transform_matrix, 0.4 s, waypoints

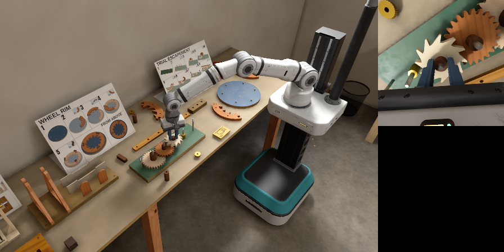R 713 -319 59, 1 1 -100, 91 -42 1, 23. Base. Camera 1434 483 1113, -53 -51 -67, -69 72 0
matrix: 0.422 0.906 0.009 0.713 0.906 -0.422 0.006 -0.319 0.009 0.006 -1.000 0.059; gripper: 0.023
base: 0.000 0.000 0.000

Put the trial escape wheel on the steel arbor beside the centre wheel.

matrix: 0.425 0.905 0.007 0.714 0.905 -0.426 0.009 -0.319 0.011 0.002 -1.000 0.054; gripper: 0.000
base: 0.000 0.000 -0.001
